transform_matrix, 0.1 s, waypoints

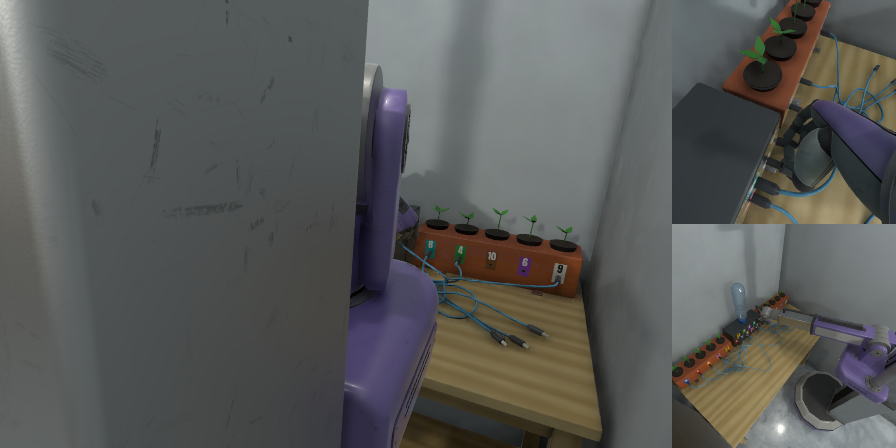R 791 84 79, 42 31 -85, -5 -93 -36, 0, tips 11 40 102, 19 59 102, 7 32 75, -8 29 70, -16 30 59. Base. Camera -293 -174 444, 89 35 -30, 38 -92 5
matrix: 0.904 -0.049 0.424 0.791 -0.196 -0.930 0.310 0.084 0.379 -0.363 -0.851 0.079; gripper: 0.000; thumb: 0.011 0.040 0.102; index: 0.019 0.059 0.102; middle: 0.007 0.032 0.075; ring: -0.008 0.029 0.070; little: -0.016 0.030 0.059
base: 0.000 0.000 0.000

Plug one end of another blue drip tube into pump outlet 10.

matrix: 0.907 -0.041 0.419 0.798 -0.187 -0.931 0.314 0.086 0.377 -0.363 -0.852 0.079; gripper: 0.001; thumb: 0.021 0.062 0.085; index: 0.024 0.038 0.085; middle: 0.007 0.031 0.073; ring: -0.008 0.029 0.067; little: -0.016 0.030 0.060
base: 0.000 -0.001 0.000
